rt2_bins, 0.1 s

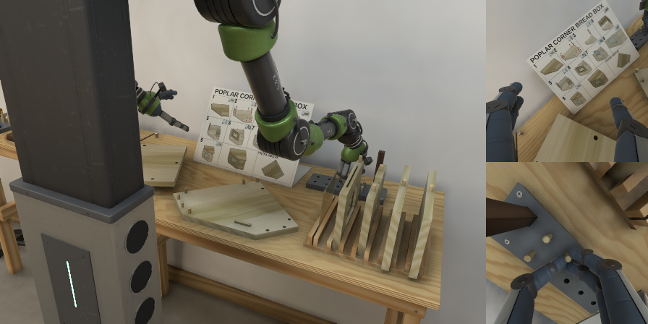R 657 -368 28, 0 0 -100, -78 62 0, 0, tips 0 -9 145, 12 10 147, -12 5 145. L 501 206 233, 86 -33 -40, -50 -67 -54, 126, tips 0 75 145, 12 -74 147, -12 -74 147. Base. Camera -595 -559 654, 82 39 -42, 44 -90 2

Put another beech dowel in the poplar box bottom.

0 128 128 129 128 128 128 255 128 128 128 128 128 128 128 128 128 128 128 128 128 128 128 0 128 128 128 128 128 128 128 128 128 128 128 128
